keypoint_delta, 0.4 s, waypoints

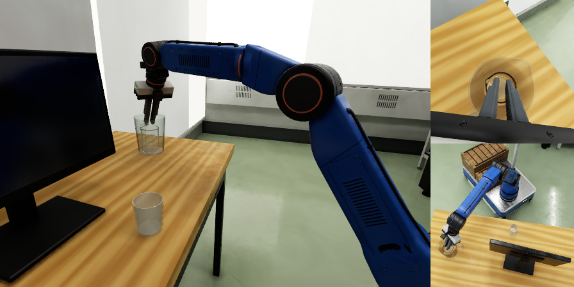R -251 242 929, -26 90 35, 81 1 58, 14. Camera 1130, 1 33 94, 100 -4 0

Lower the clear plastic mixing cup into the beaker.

R518442447500502494490501492
